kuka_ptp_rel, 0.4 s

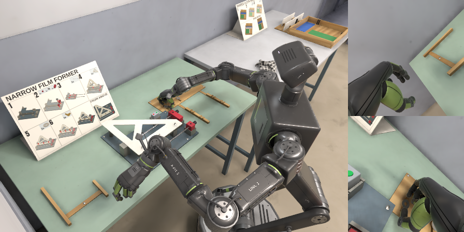R joints 58 54 -65 103 36 -83 76, 538 -315 14, 0 0 -100, 86 -51 0, 16, tips 17 25 106, 17 69 108, 6 43 74, -10 40 66, -22 39 60. L joints 78 48 -71 95 35 -99 80, 585 338 138, 9 16 -98, -71 -68 -18, 43, tips 15 -18 124, 24 -75 126, 6 -76 125, -10 -40 66, -21 -39 59. Torso joints 365. Base. Camera 389 834 980, 6 -74 -67, -99 -13 5

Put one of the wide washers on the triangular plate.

R: PTP_REL {A1 -0.52, A2 -0.16, A3 -0.17, A4 -0.38, A5 -0.47, A6 0.58, A7 0.19}
R: GRIP(10.9)
R: SET_thumb({thumb_x 0.9, thumb_y 5.0, thumb_z -0.1})
R: SET_index({index_x 0.1, index_y -5.2, index_z -0.3})
L: PTP_REL {A1 0.01, A2 -0.06, A3 -0.02, A4 -0.09, A5 -0.01, A6 0.02, A7 -0.02}
L: GRIP(42.5)
